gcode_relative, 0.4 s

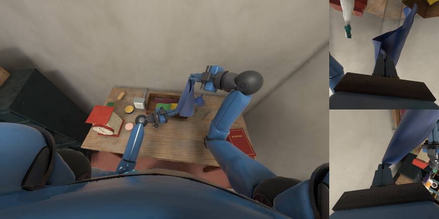R 527 -78 541, 62 63 -47, -70 16 -69, 5. L 492 -16 284, 48 -86 -14, 87 49 0, 8. Base. Camera 101 8 885, 55 7 -83, 12 -99 0

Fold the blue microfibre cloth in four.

T1 G91 G1 X0.0 Y0.0 Z0.0 A0.0 B0.0 C0.0 S4.8
T2 G91 G1 X0.3 Y0.0 Z0.5 A0.0 B0.0 C0.0 S2.8
